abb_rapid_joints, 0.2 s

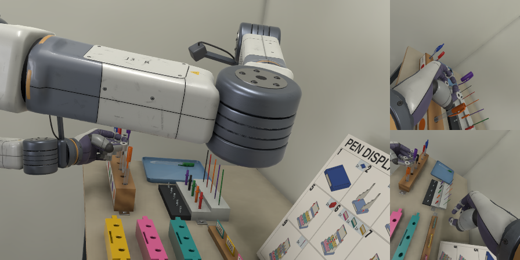R joints 84 36 -75 95 87 -65 0, 577 -55 1002, 0 0 -100, 52 86 0, 3, tips 15 34 124, 16 60 125, 6 44 74, -10 40 66, -21 39 60. L joints -3 35 -45 129 -65 -76 167, 471 195 917, 96 -28 -4, -28 -96 -2, 0, tips 18 -36 106, 19 -56 108, 7 -45 63, -10 -42 56, -22 -41 51. Torso joints 659. Camera 12 -866 1245, 50 84 -23, 87 -48 13
T_ROB_R: MoveAbsJ [84.2,36.1,-75.4,95.5,86.6,-64.6,-0.3], vmax, fine, tool0;
T_ROB_R: g_MoveTo 2.7;
T_ROB_R: Set_thumb [15.2,34.0,124.4];
T_ROB_R: Set_index [15.6,59.9,125.3];
T_ROB_R: Set_middle [6.1,43.6,74.0];
T_ROB_R: Set_ring [-10.0,40.0,66.0];
T_ROB_R: Set_little [-21.3,38.6,59.7];
T_ROB_L: MoveAbsJ [-3.4,34.8,-45.0,129.1,-65.0,-76.4,167.3], vmax, fine, tool0;
T_ROB_L: g_MoveTo 0.0;
T_ROB_L: Set_thumb [17.7,-36.2,105.9];
T_ROB_L: Set_index [18.5,-56.1,107.9];
T_ROB_L: Set_middle [6.7,-45.2,62.9];
T_ROB_L: Set_ring [-10.0,-42.4,56.3];
T_ROB_L: Set_little [-21.8,-41.5,51.3];
Set_torso [658.8];

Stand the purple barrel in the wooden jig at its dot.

T_ROB_R: g_MoveTo 3.3;
T_ROB_R: Set_thumb [15.2,34.1,124.3];
T_ROB_R: Set_index [15.4,60.5,125.4];
T_ROB_R: Set_middle [6.0,43.4,73.9];
T_ROB_R: Set_ring [-10.0,40.0,66.1];
T_ROB_R: Set_little [-21.0,38.6,59.8];
T_ROB_L: MoveAbsJ [-3.7,34.7,-45.1,128.8,-65.5,-76.6,167.9], vmax, fine, tool0;
T_ROB_L: Set_thumb [18.5,-42.1,102.9];
T_ROB_L: Set_index [19.5,-50.2,104.8];
T_ROB_L: Set_middle [6.7,-44.4,62.5];
T_ROB_L: Set_ring [-10.4,-41.9,56.8];
T_ROB_L: Set_little [-21.5,-41.5,51.3];
